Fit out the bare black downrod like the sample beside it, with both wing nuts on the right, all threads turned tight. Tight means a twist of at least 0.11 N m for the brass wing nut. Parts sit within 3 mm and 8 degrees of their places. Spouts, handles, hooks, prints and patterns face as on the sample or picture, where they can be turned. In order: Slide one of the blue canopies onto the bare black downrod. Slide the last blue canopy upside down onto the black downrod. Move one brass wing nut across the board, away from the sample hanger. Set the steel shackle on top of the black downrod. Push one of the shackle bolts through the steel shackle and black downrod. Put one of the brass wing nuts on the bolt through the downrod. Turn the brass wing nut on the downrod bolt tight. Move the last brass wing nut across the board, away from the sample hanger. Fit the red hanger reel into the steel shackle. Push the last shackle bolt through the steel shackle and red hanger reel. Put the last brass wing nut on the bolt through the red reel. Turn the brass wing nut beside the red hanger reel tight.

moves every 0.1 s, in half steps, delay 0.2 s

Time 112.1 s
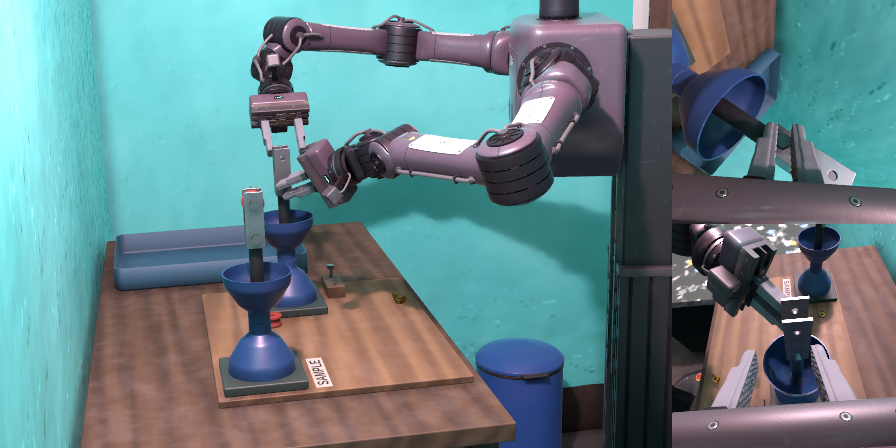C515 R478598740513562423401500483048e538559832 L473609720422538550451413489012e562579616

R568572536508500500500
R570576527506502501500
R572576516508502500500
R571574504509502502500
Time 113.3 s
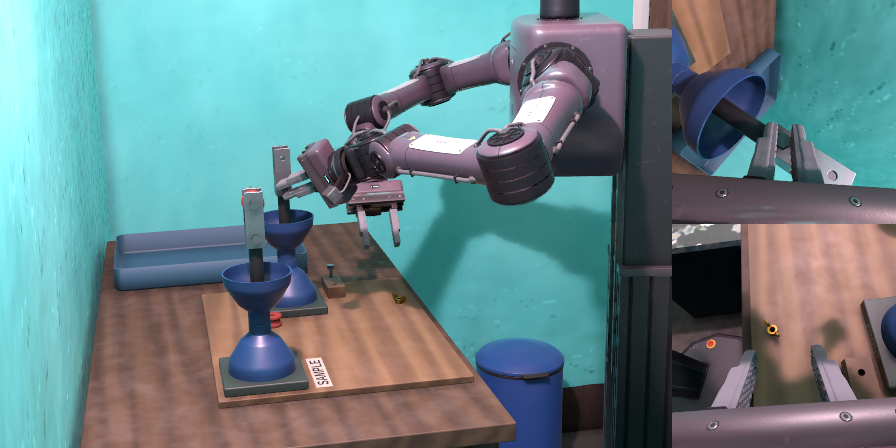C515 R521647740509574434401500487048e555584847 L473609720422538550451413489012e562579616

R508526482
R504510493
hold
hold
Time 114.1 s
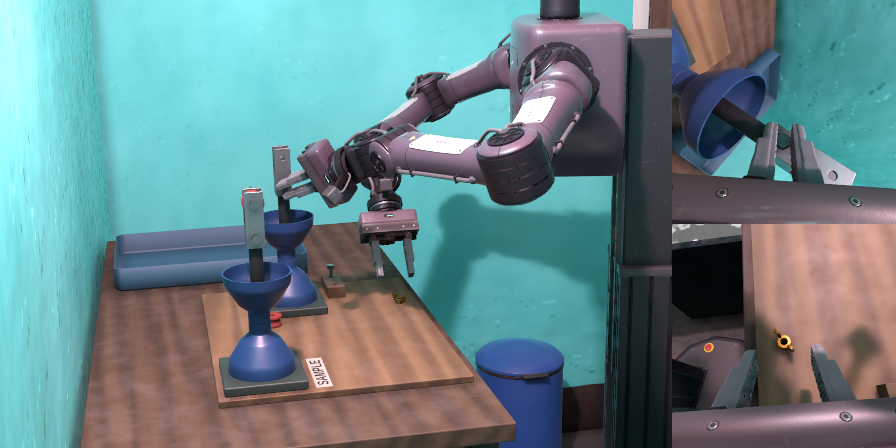C515 R525658731509574434401500487048e551590841 L473609720422538550451413489012e562579616

R506522480
R504516489
R503508495
hold
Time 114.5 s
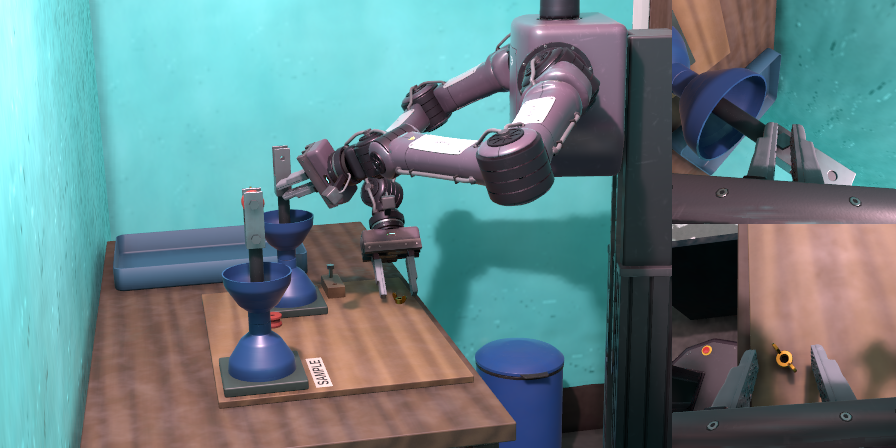C515 R525664725510574434401500486037e550593837 L473609720422538550451413489012e562579616

hold
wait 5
R500498502
hold
hold
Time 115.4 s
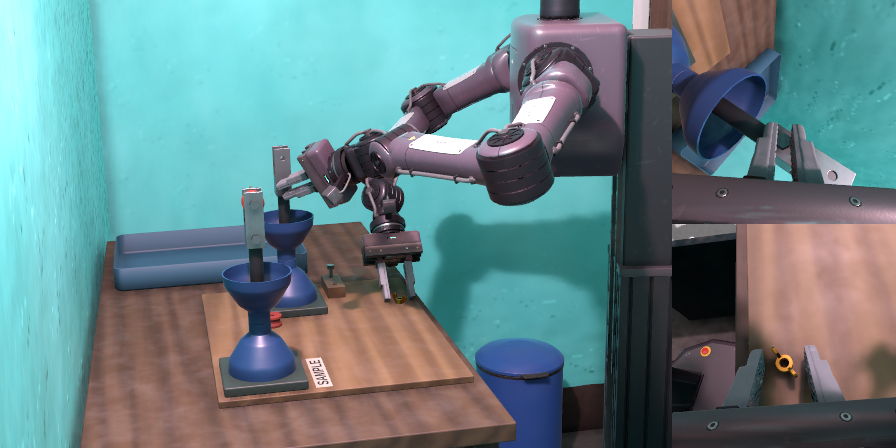C515 R525665725510574434401500486036e550594837 L473609720422538550451413489012e562579616

hold
R502498501500500500470
hold
hold
R500500502
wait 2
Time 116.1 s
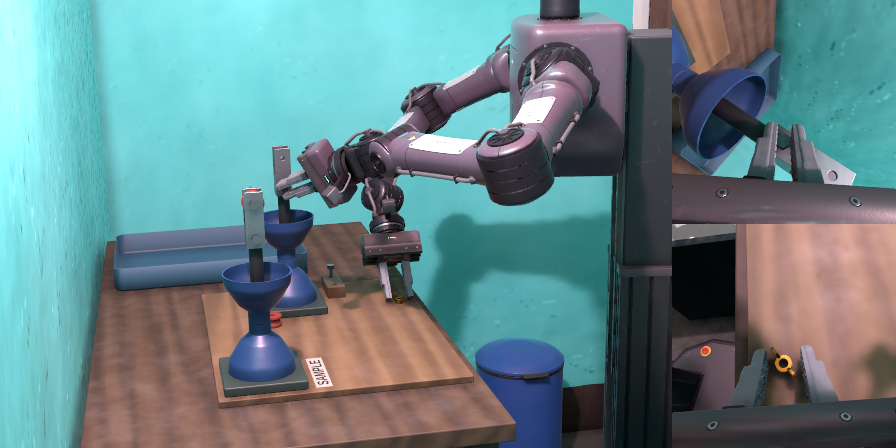C515 R525665725510574434401500486015e550593836 L473609720422538550451413489012e562579616

R501486504
R499462506
R487442515499508496500
R469436534497522486500
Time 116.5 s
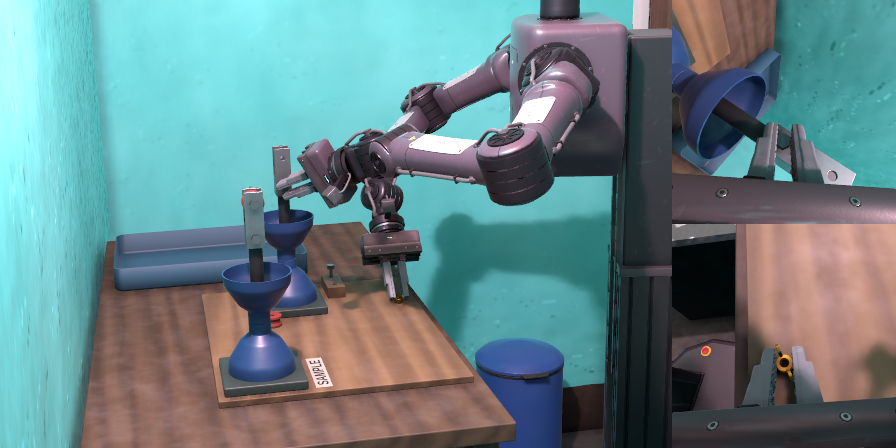C515 R525663725510574434401500486014e549592837 L473609720422538550451413489012e562579616

R461440544495538479500
R462450542491550471500
R463458537488554466500
R463462535488554464500
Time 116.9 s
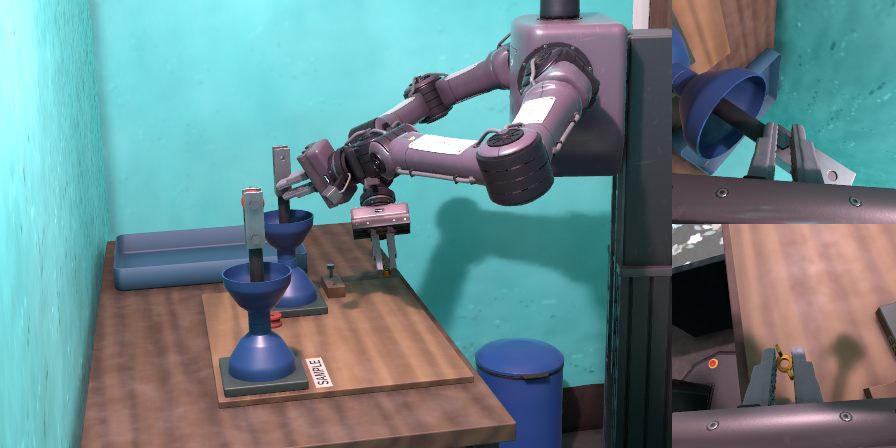C515 R518650732504572431401513508014e554588845 L473609720422538550451413489012e562579616

R463462533486554464500
R462460529484554465500
R461460525481552463500
R460462522481550461500
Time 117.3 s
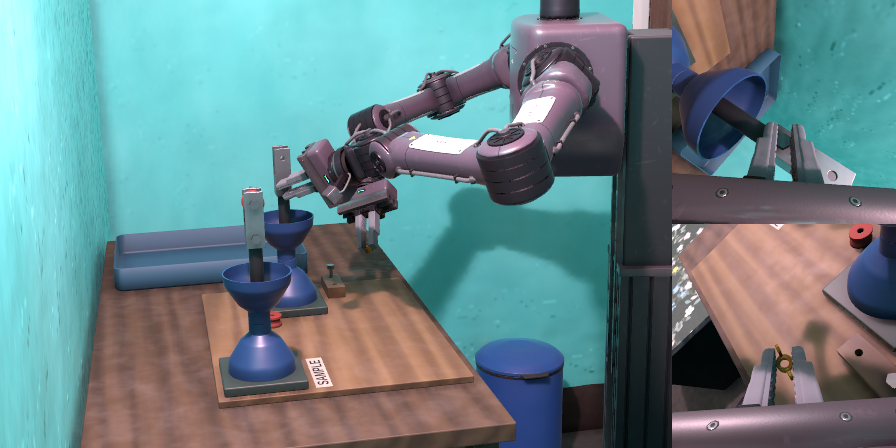C515 R509641739492565424420541544014e562588852 L473609720422538550451413489012e562579616

R457462516478548460500
R456460514476548460500
R455460510474548459500
R454460505472546459500
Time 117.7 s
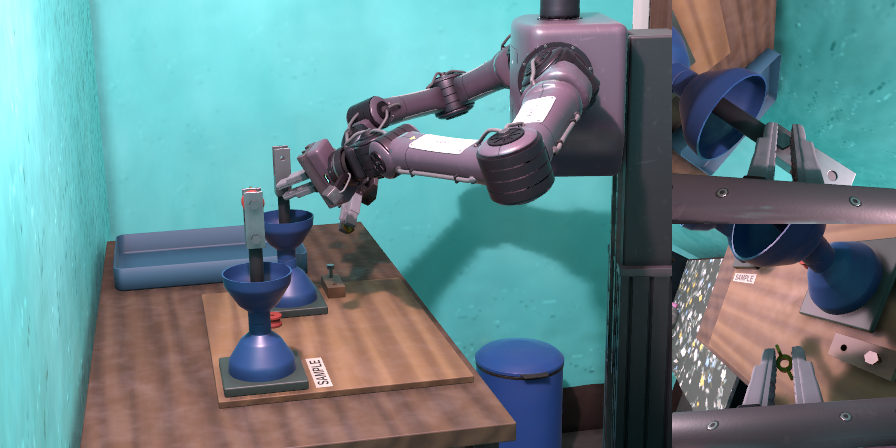C515 R499632743480557420457569559014e566590853 L473609720422538550451413489012e562579616

R453460501470544460500
R451460499468542458500
R450460495466540459500
R451460493466538459500
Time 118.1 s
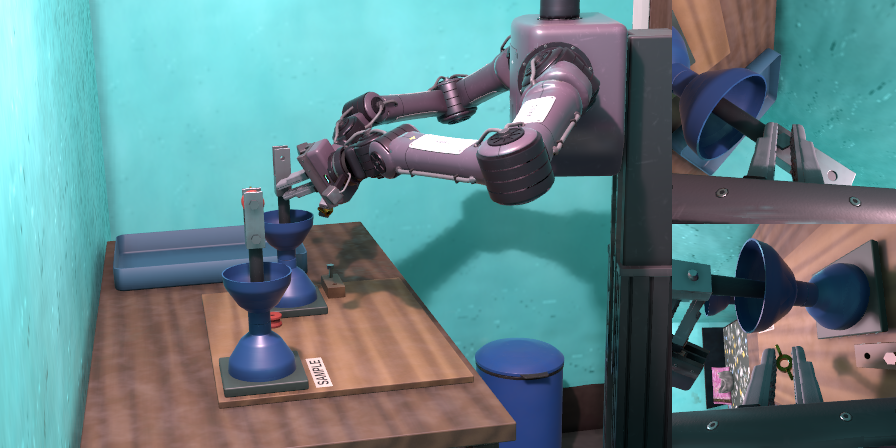C515 R488624744468547418503587549014e566593852 L473609720422538550451413489012e562579616

R447456492466536461500
R440452487467530464500e470512470
R450458479475522473500
R475474471489510488500
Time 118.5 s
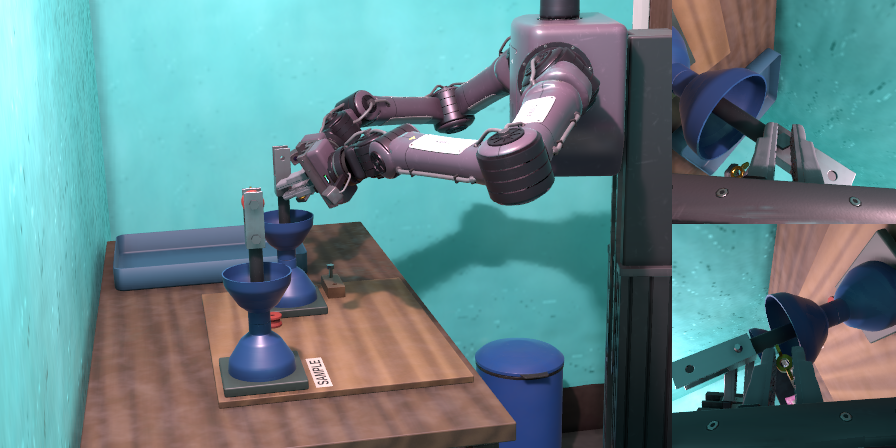C515 R476614742458537417541589519014e562597846 L473609720422538550451413489012e562579616

R492486475
R500494490
hold
hold
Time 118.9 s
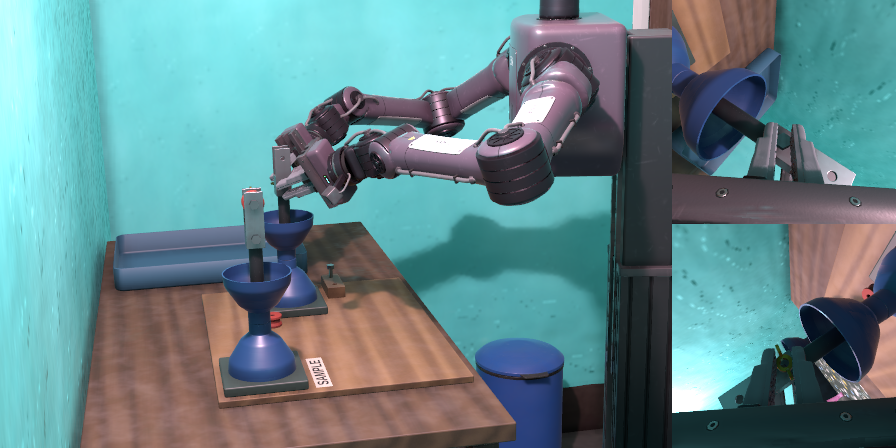C515 R470609736455534417549587509014e558598842 L473609720422538550451413489012e562579616

R504498501
hold
R503498497498496500500
R505496495
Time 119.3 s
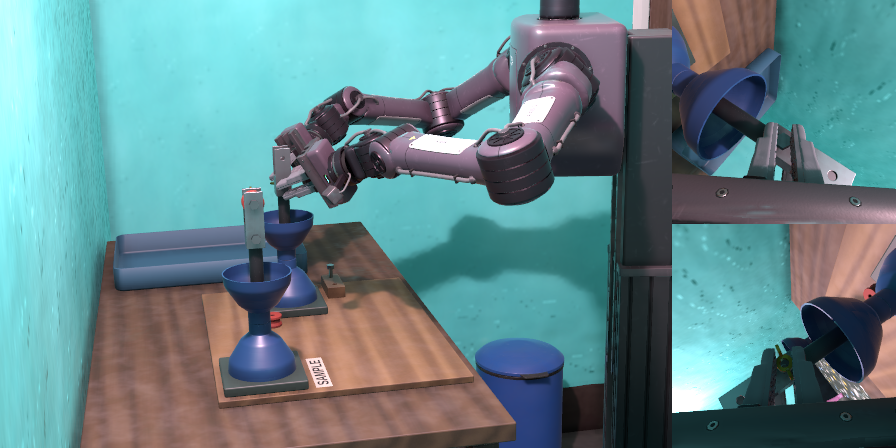C515 R470609736455534417549587509014e558598842 L473609720422538550451413489012e562579616

R505496495
R505498497
R503498497
R503498495
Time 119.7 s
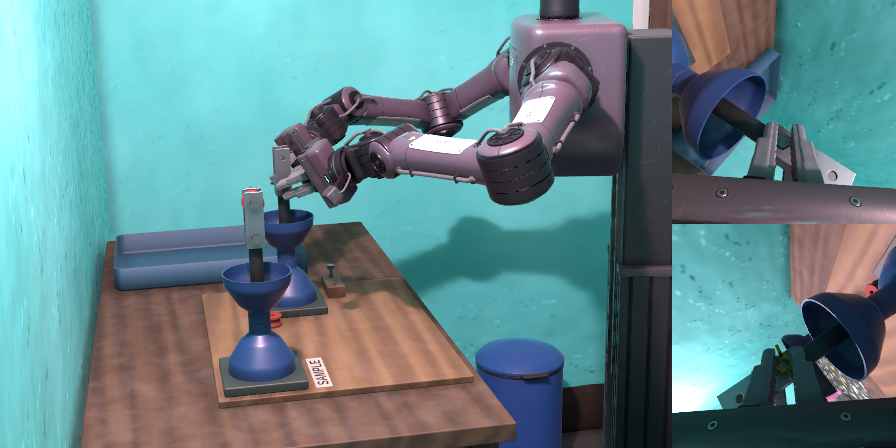C515 R470609735457533416549587509014e557598841 L473609720422538550451413489012e562579616

R503498495
R503500497501500494500
R505500497501500485500
R505498497503500479500
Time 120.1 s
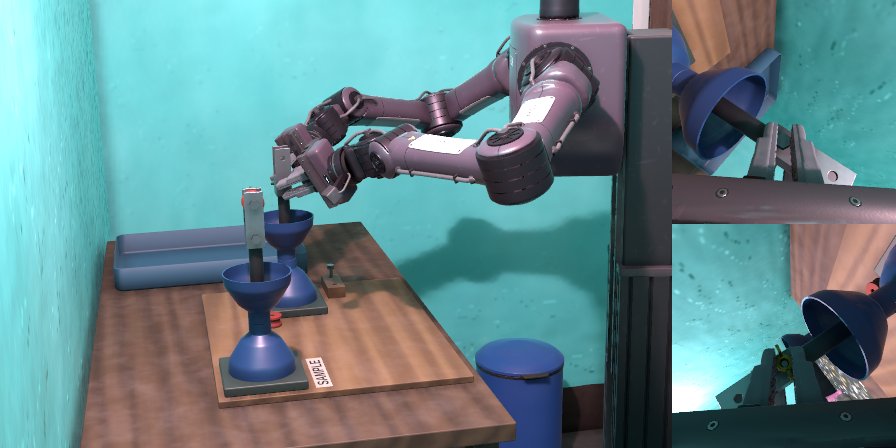C515 R470609734457533416550586509014e557598841 L473610721422538550451413489012e562579616

R503498497506498472500
R505500497506498472500
R505500497503500477500
R505498497503500485500
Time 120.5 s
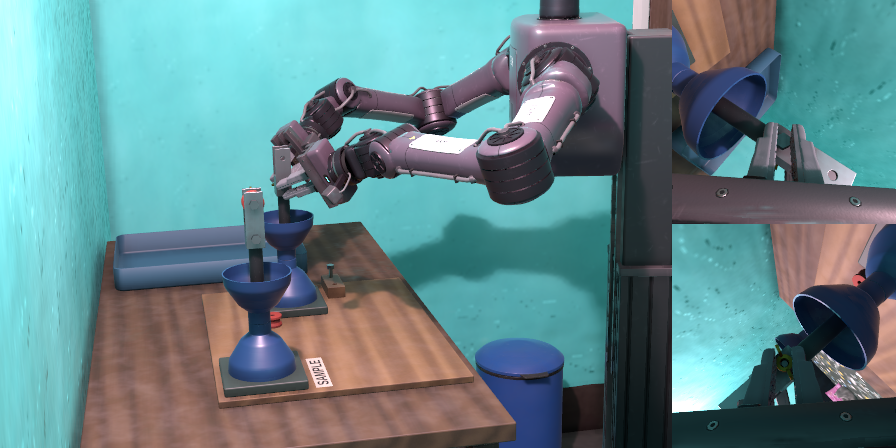C515 R470609734464543417564576512014e551594838 L473609721422537550451413489012e562579616

hold
R506498499500500498500
hold
R503498497
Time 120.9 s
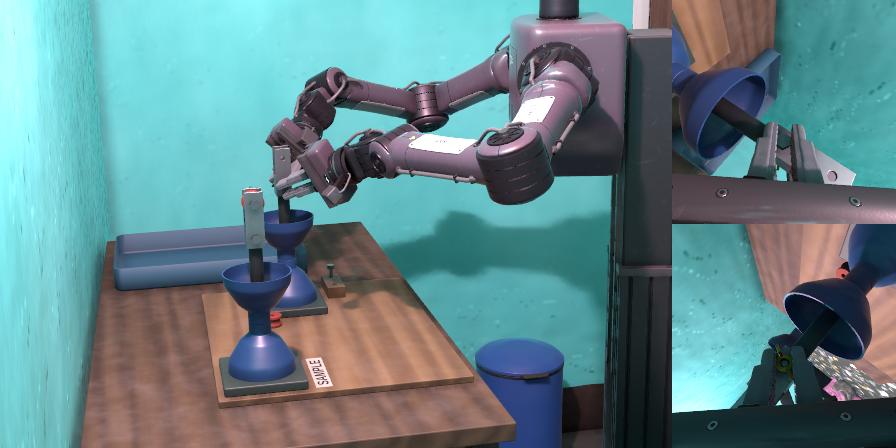C515 R471609734468548418571570513014e550593837 L473610721422538550451414489012e562579616

R503498497500498500528
hold
hold
hold
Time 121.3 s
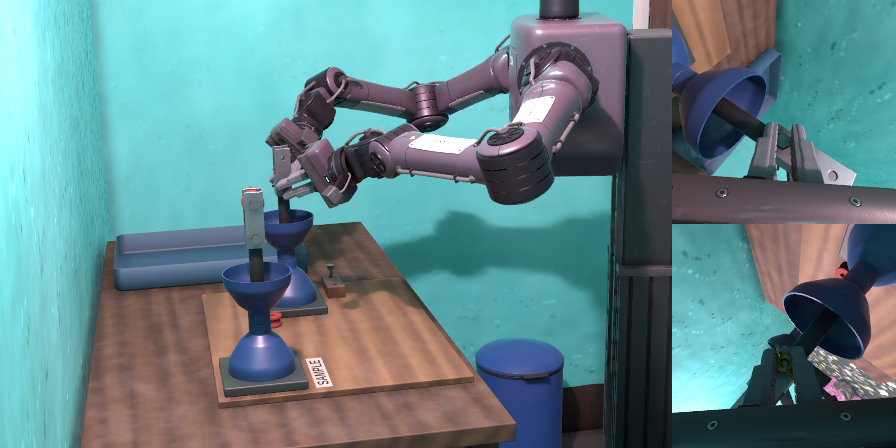C515 R471609734469548418571569513014e549592837 L473609721422538550451413489012e562579616

hold
hold
R499496506
R494492510
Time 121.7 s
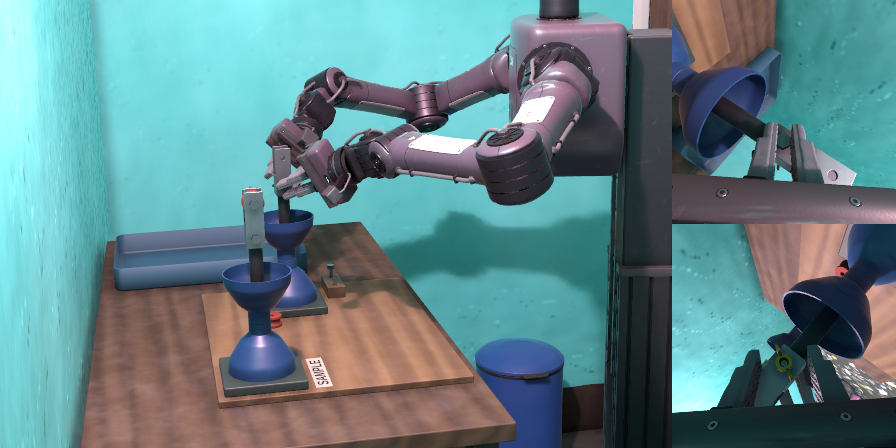C515 R471610733469548418571569514042e549592837 L473609721422538550451413489012e562579616

R496486509499500502500
R507476504
R513466501499500504500
R508458500
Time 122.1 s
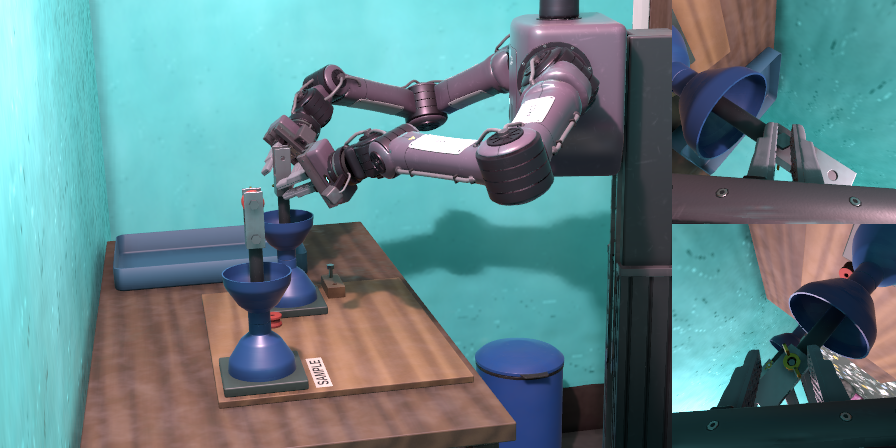C515 R470607734468547418570570513042e549591837 L473609721422538550451413489012e562579616

R493462497499500504500
R472472494499500504500
R464492494499500504500
R469512497499500504500
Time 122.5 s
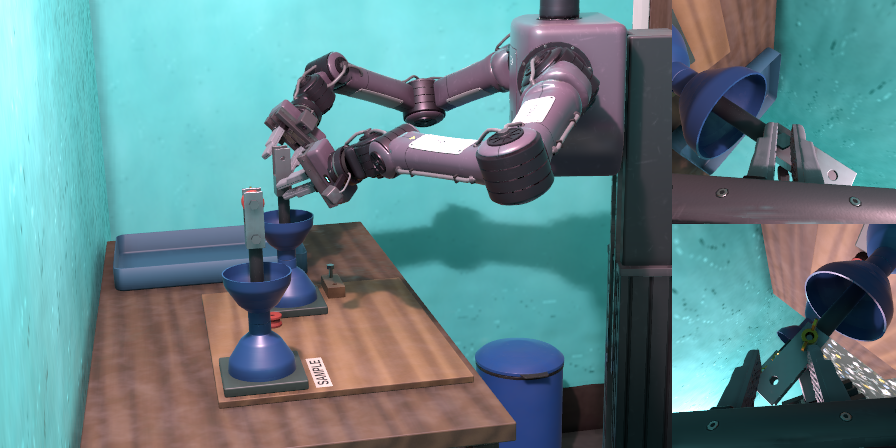C515 R468599733467546417568572513042e547589836 L473609721422538550451413489012e562579616

R477522499497500507500
R484522500
R493526497499502504500
R501532498499502504500
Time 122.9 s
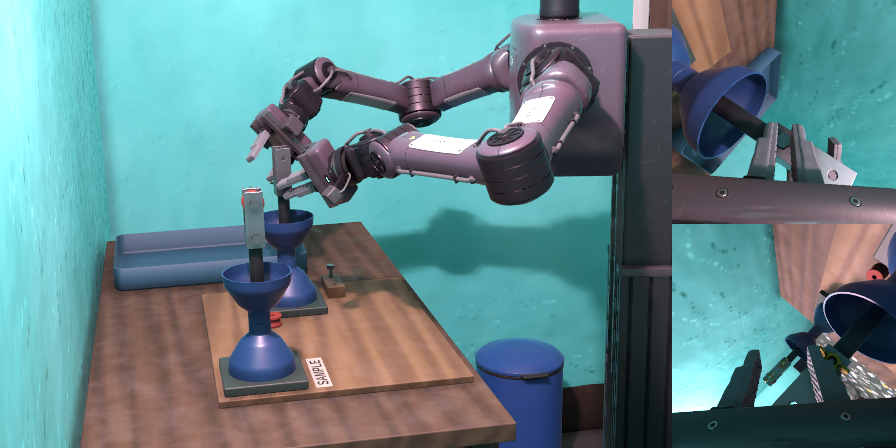C515 R462603733466544417565575512042e545590833 L473609721422538551451414489012e562579616

R513532503499500504500
R528522508499500504500
R537512510499500506500
R539496509
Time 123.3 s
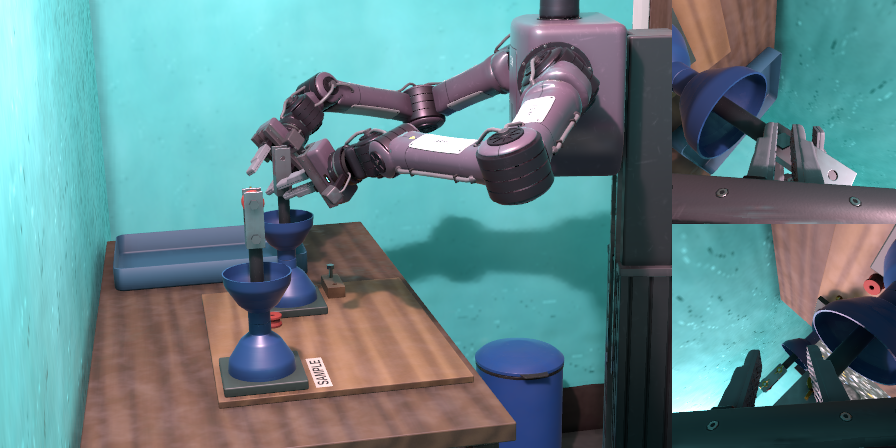C515 R464609733463542417563577511041e549594835 L473609721422538550451413489012e562579616

R535480508499500504500
R530474503499500504500
R520466499499498504500
R513456501499500504500
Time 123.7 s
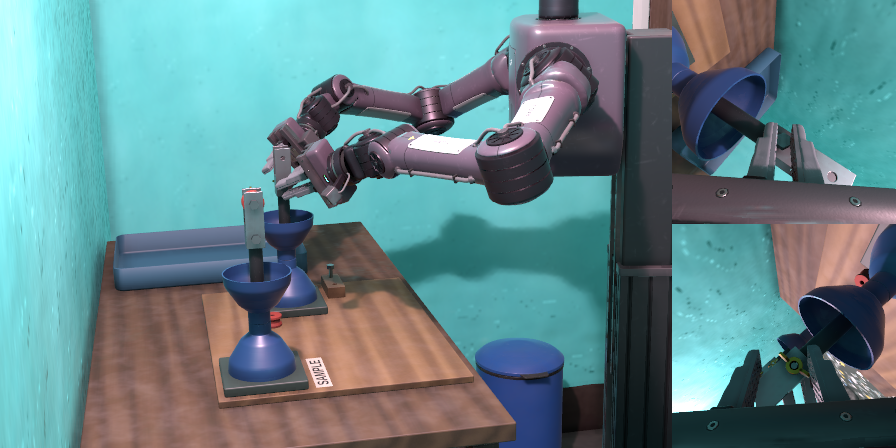C515 R471607734462540417560579511042e553595840 L473609721422538550451413489012e562579616

R496458499499500504500
R476470495499500504500
R464486496499500504500
R467508497499500504500
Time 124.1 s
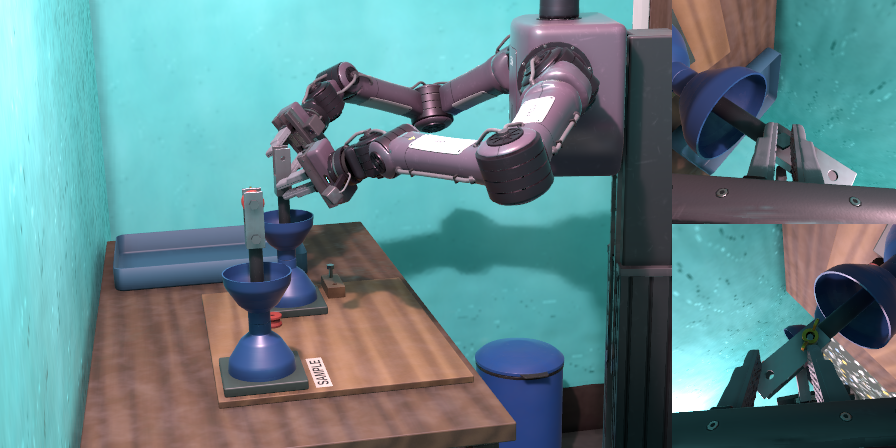C515 R469599733461538416557581510042e551593839 L473609721422538550451414489012e562579616

R475518498499500504500
R481520496499500506500
R487524497499500506500
R496532499499502504500
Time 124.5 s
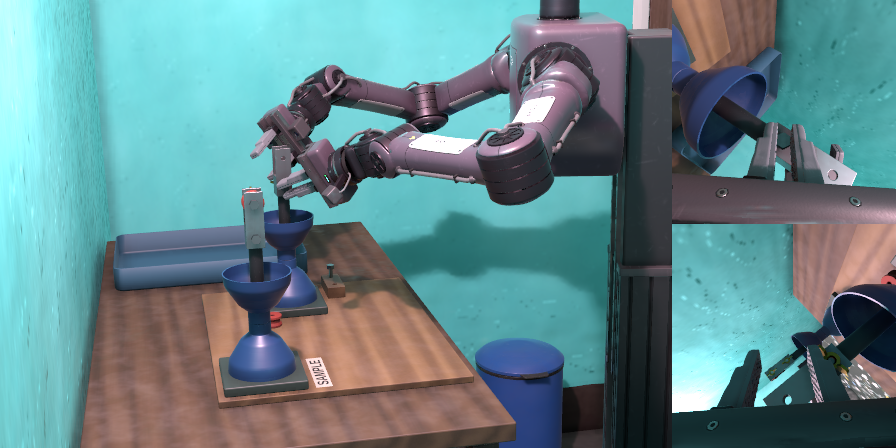C515 R463602732460537416554583510042e549593836 L473609721422538551451414489012e562579616

R511534502499502504500
R526526506499500504500
R535516510499500504500
R539500509499500504500
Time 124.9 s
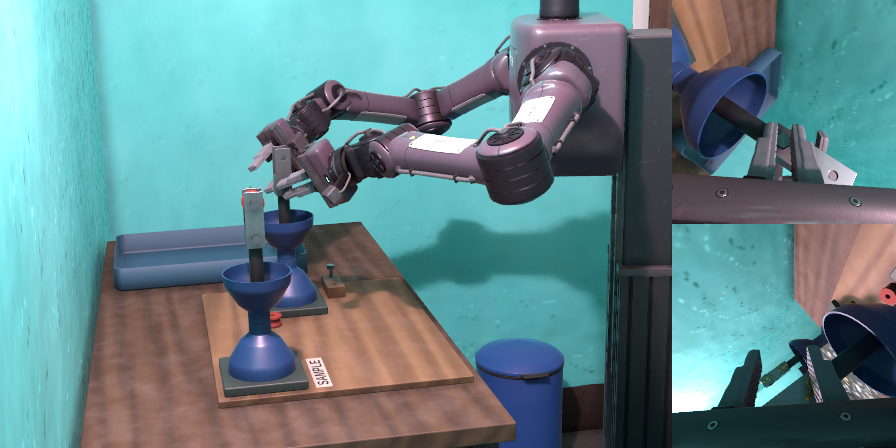C515 R464608733458534416552585509041e552597837 L473609721422538550451413489012e562579616

R537486508499500504500
R531478503499498504500
R525468500499498504500e505488513
R517460502499500504500
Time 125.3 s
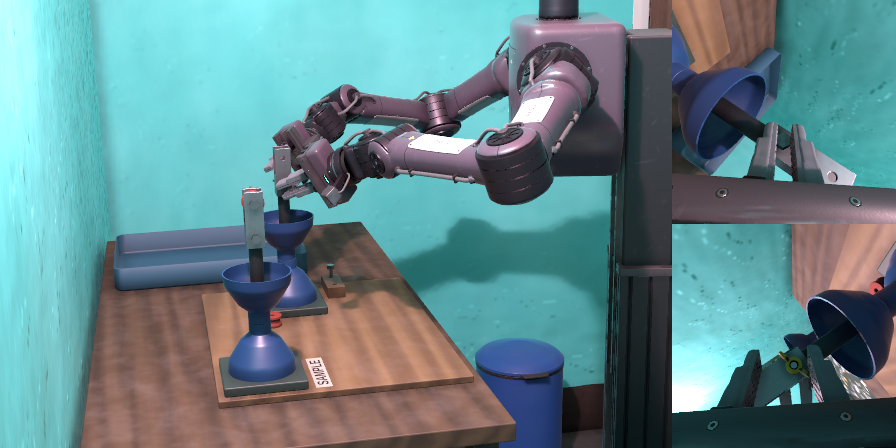C515 R471606734457532416549587509042e557598841 L473609721422538550451413489012e562579616

R502458500499500504500
R481464496499500504500
R466480496499500504500
R466502496499500504500
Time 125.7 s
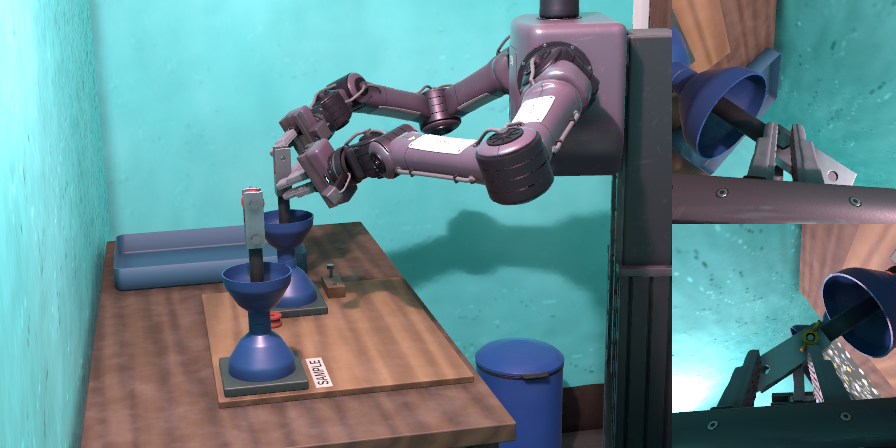C515 R471598733456531415546588508042e555595842 L473609721422538550451413489012e562579616

R472514496497500505500
R477516497497500507500
R485522497
R491530498499502504500
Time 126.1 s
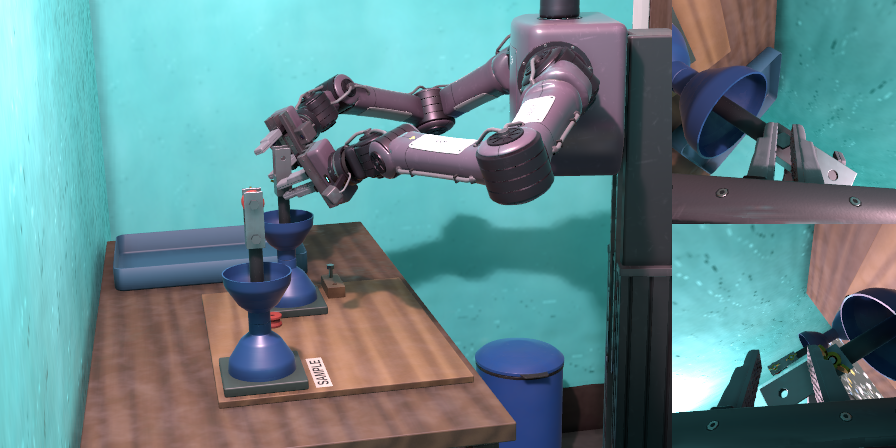C515 R464600732456528415543590507042e553596838 L473609721422538551451414489012e562579616

R504534501499502504500
R522530505499500504500
R533520509499500504500
R539506509501500504500
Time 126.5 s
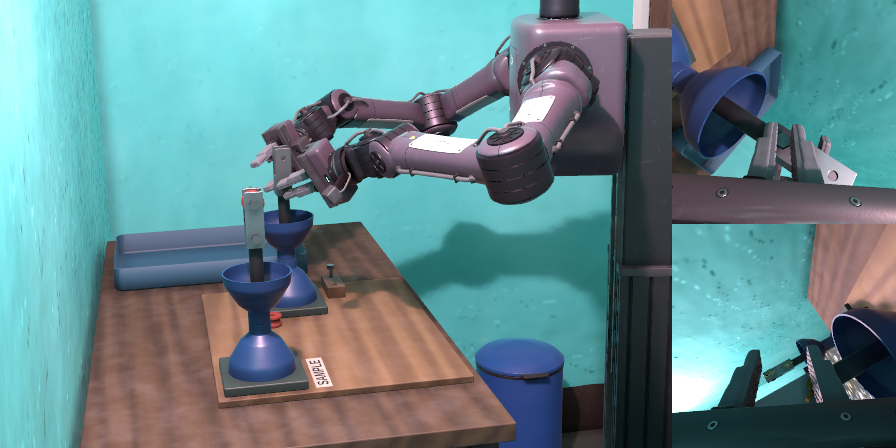C515 R464607732454526415540592506041e555599838 L473609721422538550451414489012e562579616

R539490507499500506500
R536482504
R531472501499498504500
R523462501
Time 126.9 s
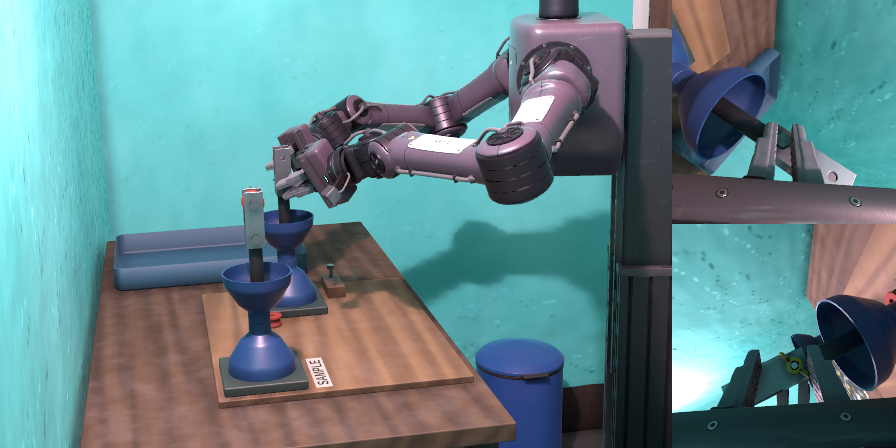C515 R471606734453524415537593506042e561600843 L473609721422538550451413489012e562579616

R506460501499500504500
R483462498499500504500
R470474495497500505500
R468496495497500505500
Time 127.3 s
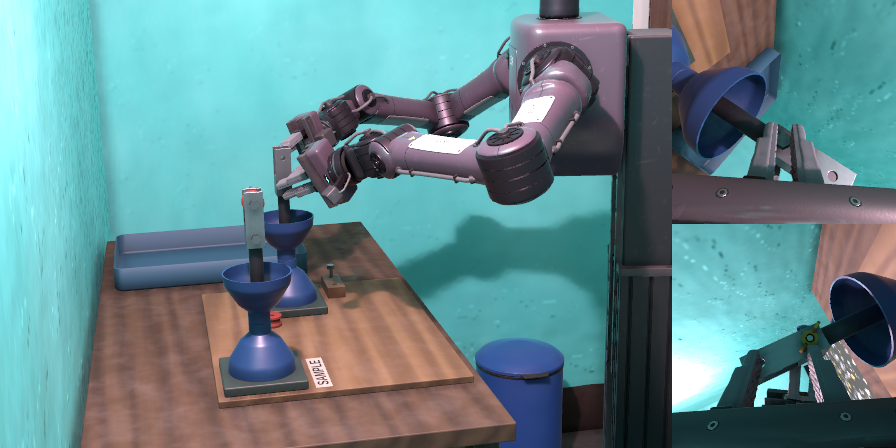C515 R472599734453522415534594506042e560598843 L473610721422538550451414489012e562579616

R470510497499500506500
R474512496499500506500
R480518494499500504500
R487528497499500504500
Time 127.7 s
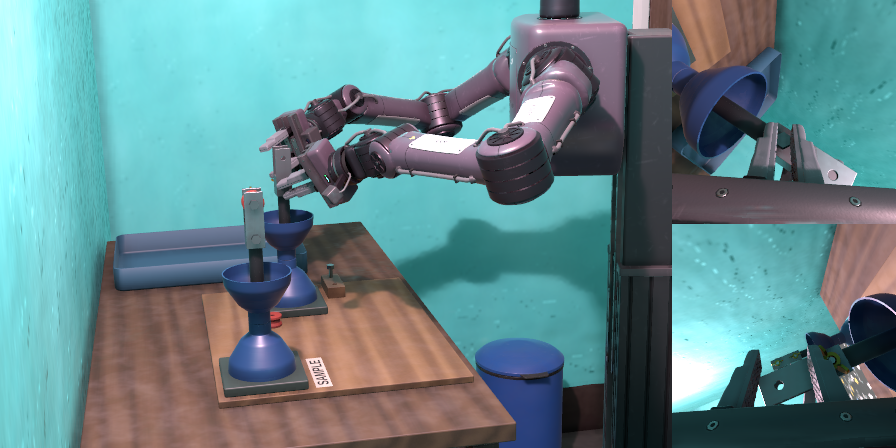C515 R465599732452519414530595505042e556599840 L473609721422538550451414489012e562579616

R500534502499500504500
R517532504499502504500
R530524507499502504500
R537512510501500504500
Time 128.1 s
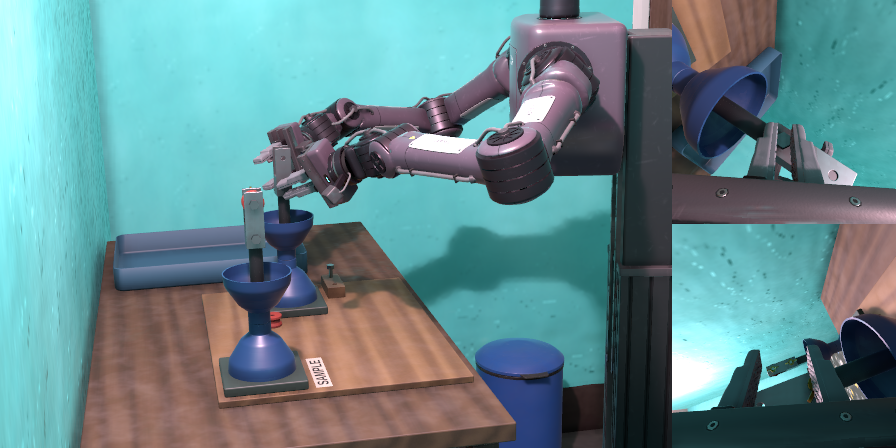C515 R464606732451517415527596504041e558602839 L473609721422538550451414489012e562579616

R537496508501500504500
R536486504499500504500
R531484501
R517486502499498502500
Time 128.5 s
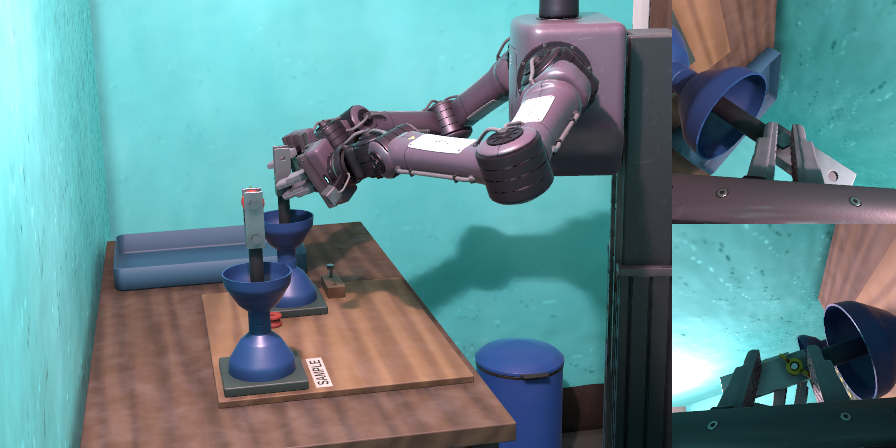C515 R471606733450515415524597504042e563603843 L473609721422538550451413489012e562579616

hold
hold
R498504500
R492516500
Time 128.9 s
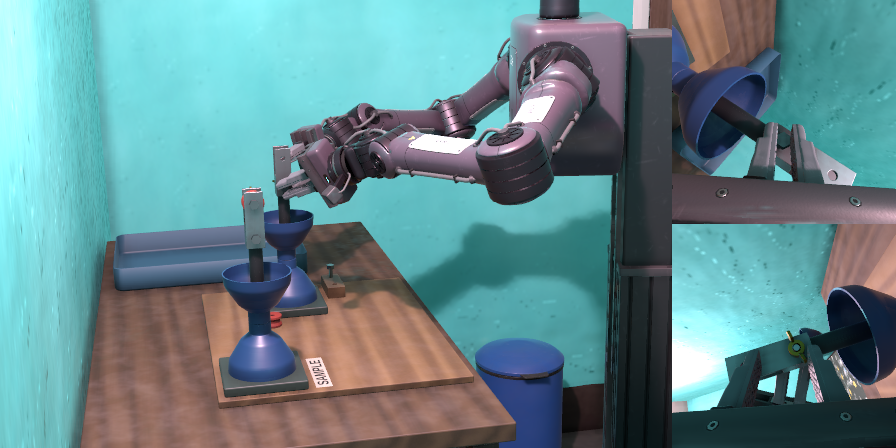C515 R473605734451515414523597504042e564603844 L473609721422537550451413489012e562579616

R489520496
R491514496
R495506497
hold
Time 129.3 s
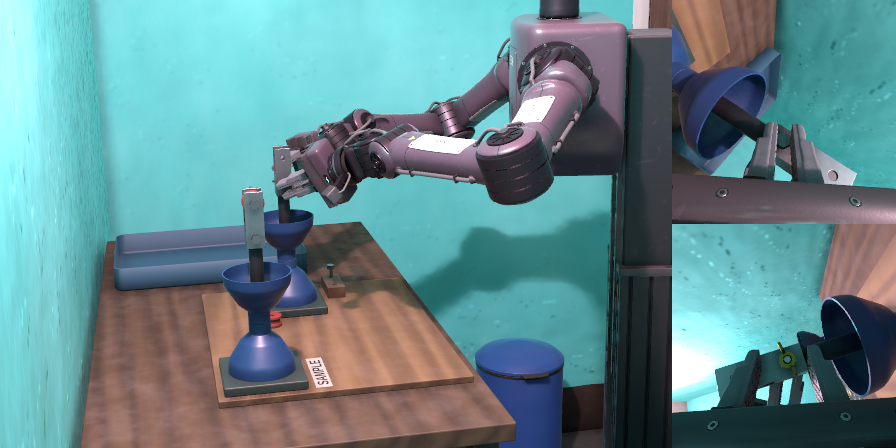C515 R471608733451514414523597503042e563604842 L473609721422538550451413489012e562579616

hold
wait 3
L504496501
R504498501
hold
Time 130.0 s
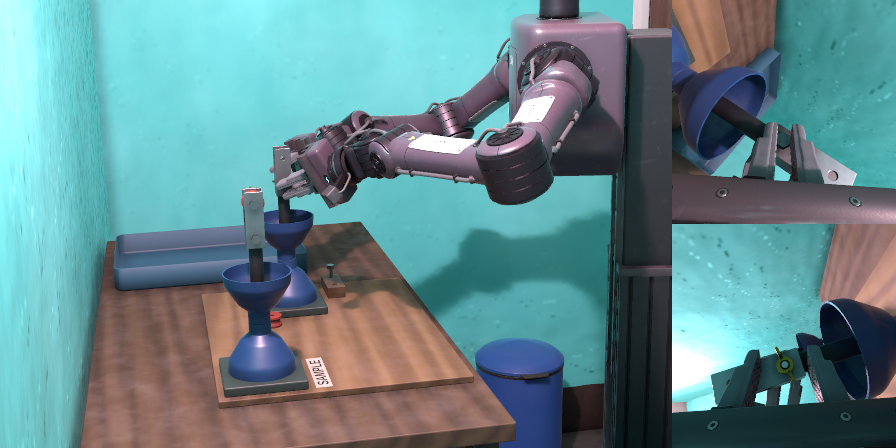C515 R470609733451515414523597503042e563604841 L473609721422538550451413489012e562579616

hold
hold
R502498501500500500460
R502498501500500500460
R502498501500500500460
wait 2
R504498499500500502470
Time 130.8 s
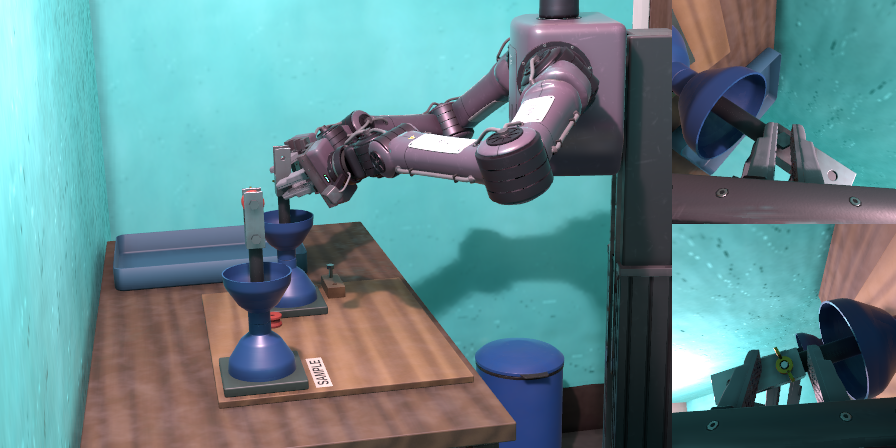C515 R470609733451515414523597503029e563604842 L473609721422538550451414489012e562579616

hold
hold
R504498501500500492500
R504500501503500477500
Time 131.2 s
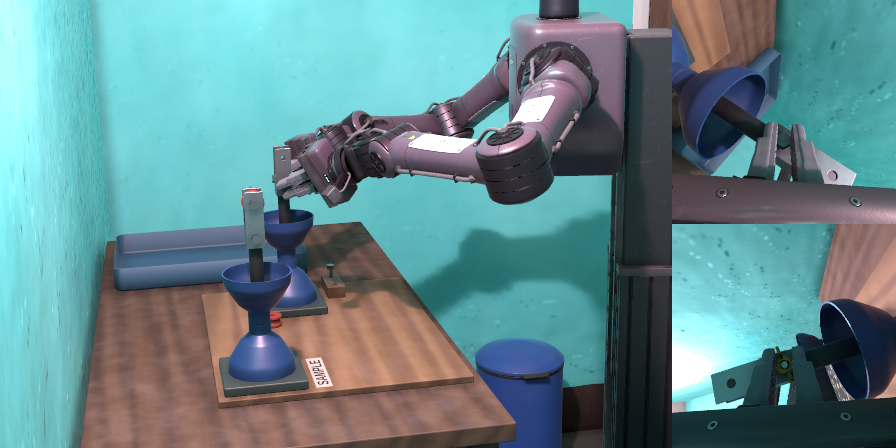C515 R470609733451515414522597504014e563604841 L473609721422538550451413489012e562579616

R506500501506500466500
R506500501506500464500
R506500501506500466500
R506500501506500464500
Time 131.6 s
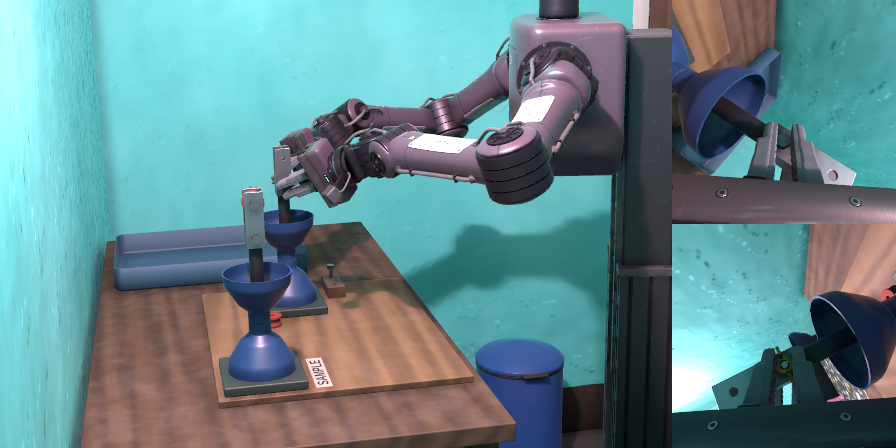C515 R471609733455528415544590507014e559600841 L473609721422538550451414489012e562579616

R506500501504500466500
R506500501503500470500
R506500501504500472500
R506500501504500474500
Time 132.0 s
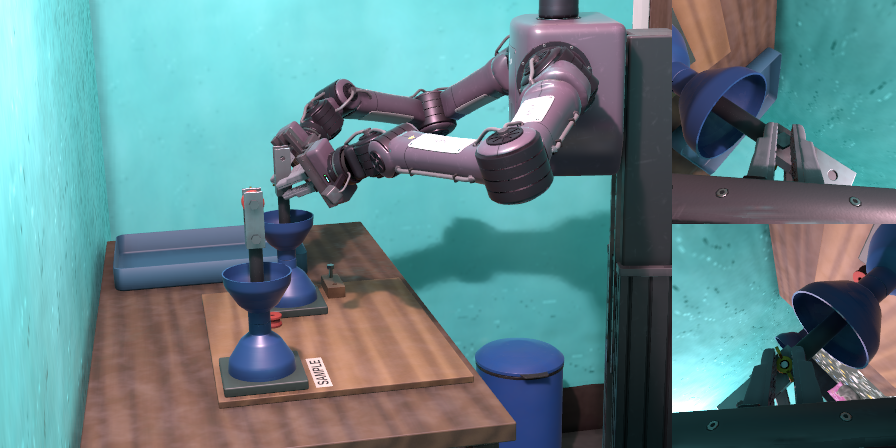C515 R471610733464542417565576510014e553596838 L473609721422538550451414489012e562579616

R506498501504500481500
R506498501502500489500
hold
hold
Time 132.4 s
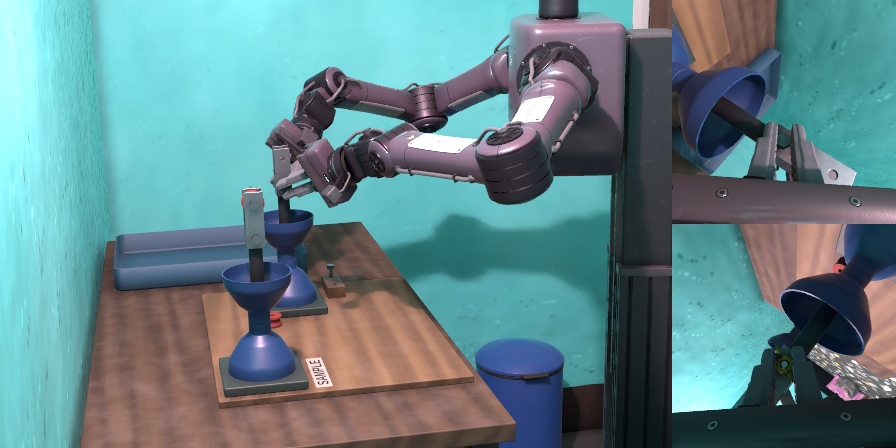C515 R471610733470549418574566512014e549593836 L473609721422538550451414489012e562579616

R506500501501498485500
R506500501503498470500
R506500501504500466500
R506500501505500468500
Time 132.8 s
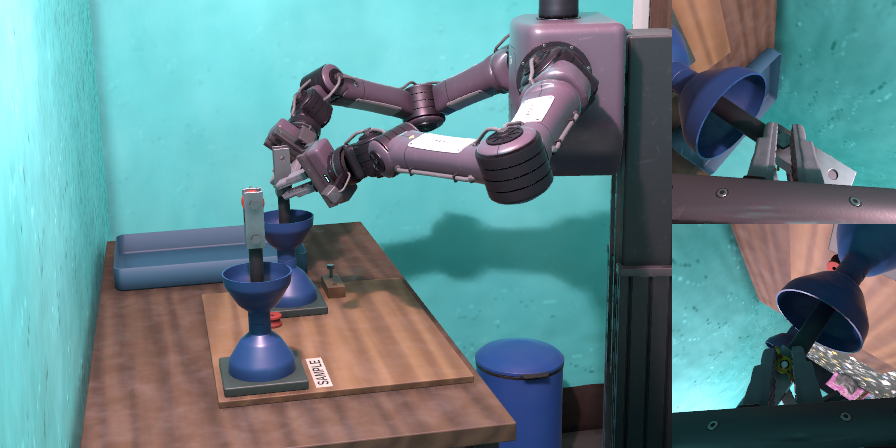C515 R471610733476553419581557513014e546591833 L473609721422538550451414489012e562579616

R506500501506500472500
R506500501504500474500
hold
R506500501501500494500
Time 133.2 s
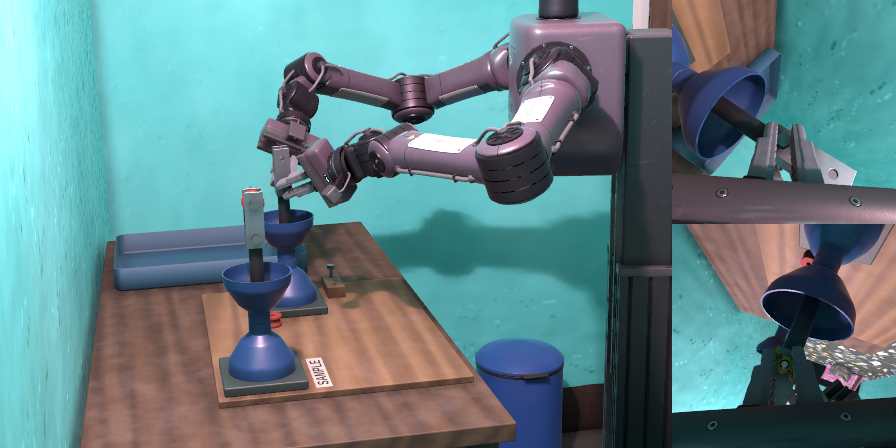C515 R472610733487560421591539515014e540585828 L473609721422538550451414489012e562579616

R506500501499500496500
hold
R504498501500500500500
hold
hold
hold
R504498501500500500500
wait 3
